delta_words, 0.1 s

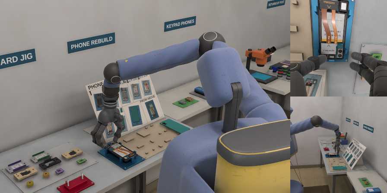R -166 883 1503, -7 100 -7, -72 -10 -69, 63, tips 0 -44 170, 15 42 171, -15 42 171. Base. Camera 935, 0 40 92, 100 -1 0

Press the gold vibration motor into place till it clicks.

R right 1 down 2 tipaway 0 close 3t500503499i500500500m500500500 B500500500
